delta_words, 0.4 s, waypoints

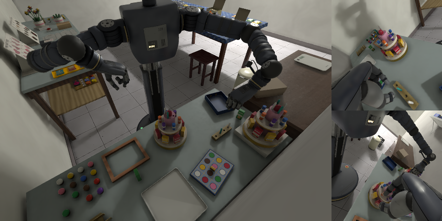R -209 385 515, 0 100 0, 86 0 51, 7, tips 15 31 125, 15 62 126, 6 44 74, -9 40 66, -21 39 60. L 299 547 525, -1 100 1, 96 0 29, 9, tips 15 -30 125, 15 -64 125, 7 -43 74, -10 -40 66, -22 -39 59. Base. Camera 740, -4 73 69, 100 5 0

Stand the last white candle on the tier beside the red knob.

R right 0 close 1t500500500i500500500m500500500l500500500 L right 21 down 96 away 4 ccw 6 close 1t500500500i500500500m500500500r499500500l500500499 B500500500
